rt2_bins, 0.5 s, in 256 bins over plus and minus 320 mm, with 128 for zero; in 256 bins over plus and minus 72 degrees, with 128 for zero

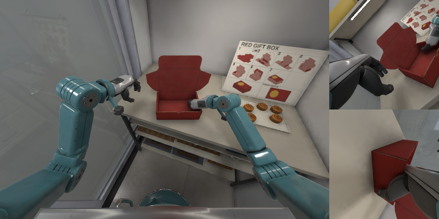R 615 -185 831, 80 -13 -59, 0 98 -22, 10, tips 16 35 124, 20 61 125, 5 59 124. L 520 129 979, 35 -14 -93, -86 35 -38, 36, tips 15 -22 124, 21 -72 125, 4 -73 125. Base. Head 0 50. Camera 166 0 1305, 64 0 -77, 0 -100 0

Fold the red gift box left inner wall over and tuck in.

0 128 128 128 128 128 128 78 128 117 128 128 138 128 128 138 128 128 128 128 128 128 128 160 128 128 128 128 128 128 128 128 128 128 128 128 128 128
